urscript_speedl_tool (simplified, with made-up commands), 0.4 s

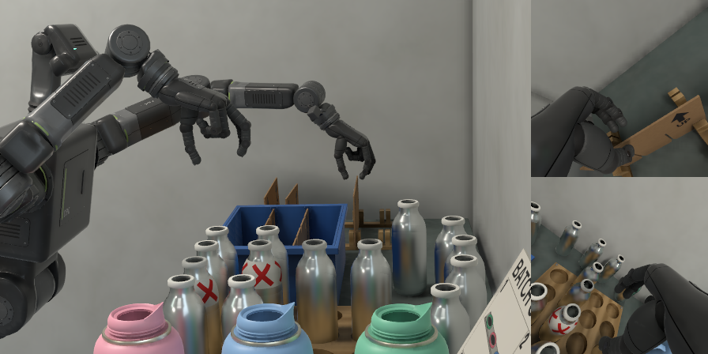R -92 259 1432, 18 98 -2, 98 -18 -13, 63, tips 15 8 124, 24 86 126, 6 86 125, -10 40 66, -21 39 59. L 197 459 2140, 0 100 0, -99 0 14, 26, tips 15 -27 124, 21 -67 125, 4 -67 125, -9 -33 67, -20 -33 62. Base. Camera 1384, -1 21 98, 100 5 0

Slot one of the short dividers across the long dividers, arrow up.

right: speedl(in_tool([0.000, 0.000, 0.000, 0.00, 0.00, 0.00]), a=5)
right: rq_move(88)
right: set_thumb([0.000, 0.000, 0.000])
right: set_index([0.000, 0.000, 0.000])
right: set_middle([0.000, 0.000, 0.000])
right: set_ring([0.000, 0.000, 0.000])
right: set_little([0.000, 0.000, 0.000])
left: speedl(in_tool([-0.001, 0.001, 0.080, 0.00, 0.00, 0.00]), a=5)
left: rq_move(188)
left: set_thumb([0.000, 0.000, 0.000])
left: set_index([0.000, 0.000, 0.000])
left: set_middle([0.000, 0.000, 0.000])
left: set_ring([0.000, 0.000, 0.000])
left: set_little([0.000, 0.000, 0.000])
set_base([0.000, 0.000, 0.000])
